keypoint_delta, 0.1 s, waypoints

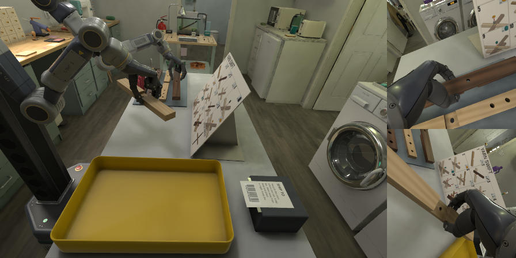R -138 308 591, 18 97 -18, 73 -1 68, 34, tips 15 23 124, 23 72 125, 6 72 125, -10 43 56, -22 42 51. L -69 405 1049, 2 94 -34, -100 0 -7, 34, tips 15 -22 124, 23 -71 125, 6 -71 125, -10 -42 56, -22 -41 51. Base. Camera 1276, 4 58 81, 100 -6 0

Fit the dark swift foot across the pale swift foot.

R500516501510501510490501492t503534487i498481494m499484494r500499500l501499501 L500500500514499501485499499t504463486i498519494m499517494r500500500l501501501
